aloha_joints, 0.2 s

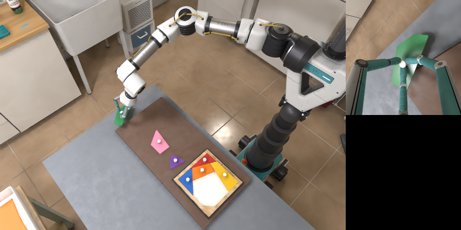R joints 90 69 -112 69 -104 57 80, 577 -635 71, 21 -33 -92, -27 89 -38, 11, tips 0 -12 199, 9 5 199, -11 6 199. Torso joints 433. Base. Camera 881 90 1233, -36 -38 -85, -73 69 0
[1.571, 1.209, -1.954, 1.199, -1.821, 1.002, 1.403, 0.06, 0.000, -0.012, 0.199, 0.009, 0.005, 0.199, -0.011, 0.006, 0.199, 0.433, 0.000, 0.000, 0.000]

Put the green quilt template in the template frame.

[1.648, 1.251, -1.978, 1.332, -1.859, 1.034, 1.369, 0.00, 0.000, -0.003, 0.196, -0.004, -0.003, 0.193, 0.003, -0.001, 0.194, 0.433, 0.000, 0.000, 0.000]
